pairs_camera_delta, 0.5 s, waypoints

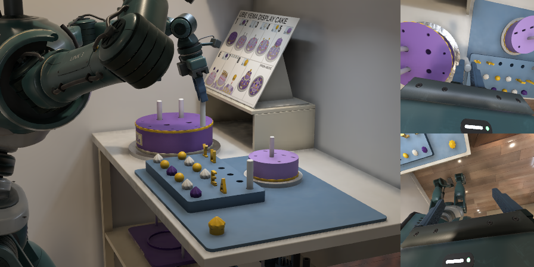R -101 -117 1161, 1 97 26, 36 24 -90, 110. L 6 -105 1809, 25 92 32, 28 24 -93, 15. Base. Camera 557, -1 -97 -26

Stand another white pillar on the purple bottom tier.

R: position x=+0 y=+0 z=+0 | L: position x=-42 y=-27 z=+121 rotation rx=+0.1 ry=-9.2 rz=-2.4 grip=-15
